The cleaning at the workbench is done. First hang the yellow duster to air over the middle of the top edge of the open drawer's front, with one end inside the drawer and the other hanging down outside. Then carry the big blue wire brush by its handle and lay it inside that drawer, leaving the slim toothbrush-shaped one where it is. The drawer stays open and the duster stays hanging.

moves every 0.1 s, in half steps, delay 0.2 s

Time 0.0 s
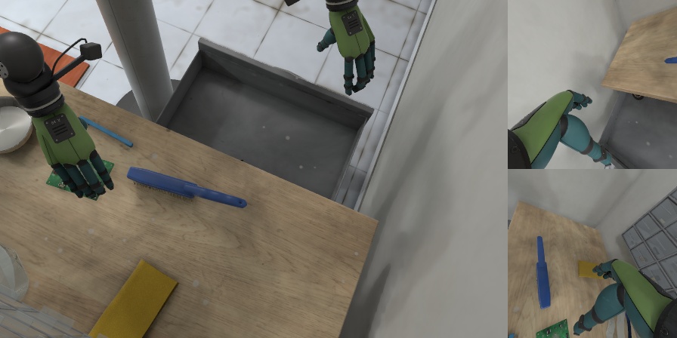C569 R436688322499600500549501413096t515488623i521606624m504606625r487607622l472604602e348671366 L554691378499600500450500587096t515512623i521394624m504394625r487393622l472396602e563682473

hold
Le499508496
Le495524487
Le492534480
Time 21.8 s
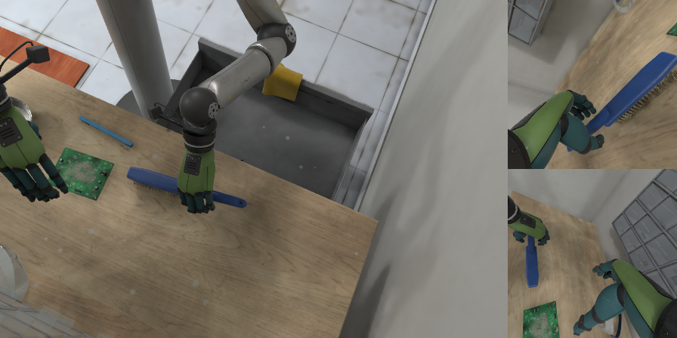C569 R416688320499600500549501413096t515488623i521606624m504606625r487607622l472604602e331672372 L485732321523597492532500595043t515482625i521424625m504424625r488424622l472422609e526716413

Lt500495500i500505500m500505500r500505500l500504500
Lt500495500r500505500l500504500
Lt500495500i500504500m500504500r500505500l500504500
Lt500495500i500504500m500504500r500505500l500504500
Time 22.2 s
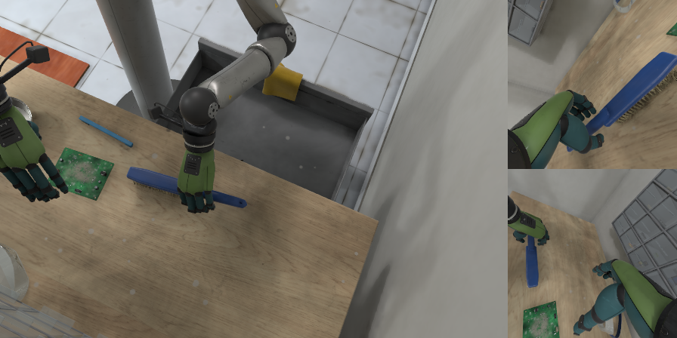C569 R416688320499600500549501413096t515488623i521606624m504606625r487607622l472604602e331672372 L485732321523597492532500595039t515480625i521426625m504426625r488426622l472424609e526716413

Lt500495500i500504500m500504500r500505500l500505500
Lt500495499i500504500m500504500r500505500l500505500
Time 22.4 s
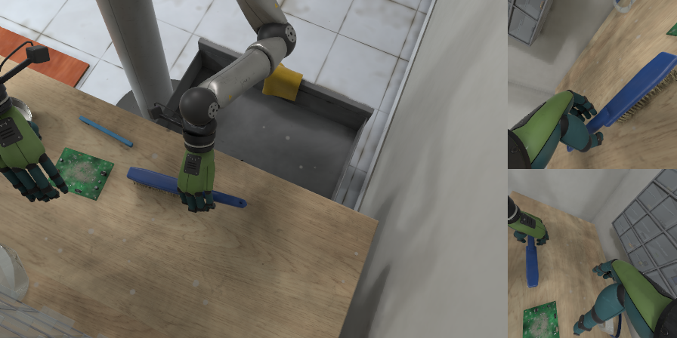C569 R416688320499600500549501413096t515488623i521606624m504606625r487607622l472604602e331672372 L485732321523597492532500595033t515477625i521429625m504429625r488429622l472426609e526716413

Lt500495499i500504500m500504500r500505500l500505500
Lt500495500i500504500m500504500r500505500l500506500
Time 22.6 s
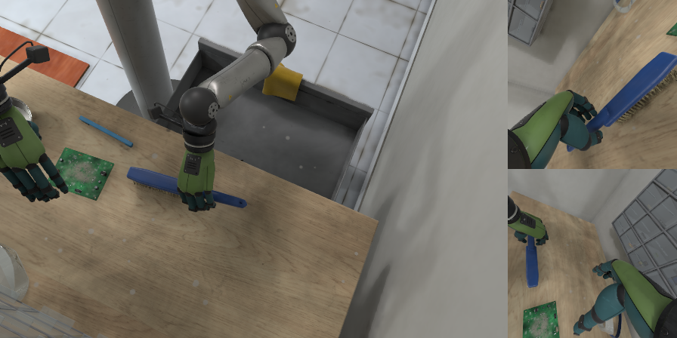C569 R416688320499600500549501413096t515488623i521606624m504606625r487607622l472604602e331672372 L485732321523597492532500595028t515474625i521432625m504431625r488433622l472429609e526716413

Lt500497500i500504500m500504500r500505500l500506500
Lt500502500i500505500m500504500r500500499l500506500
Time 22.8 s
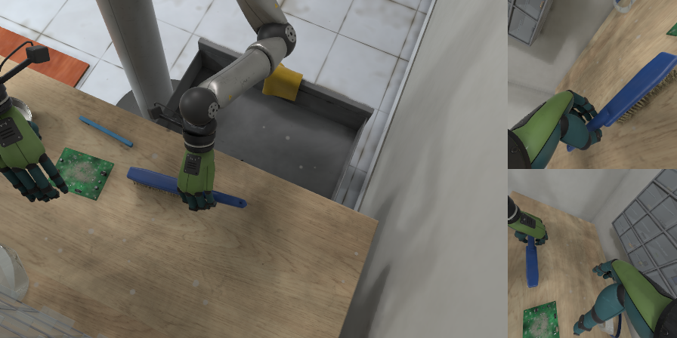C569 R416688320499600500549501413096t515488623i521606624m504606625r487607622l472604602e331672372 L485732321523597492532500595022t515471624i521434625m504434625r488436622l472433609e526716413

Li500499500m500505500r500499500l500506500
Li500499500m500505500l501506500
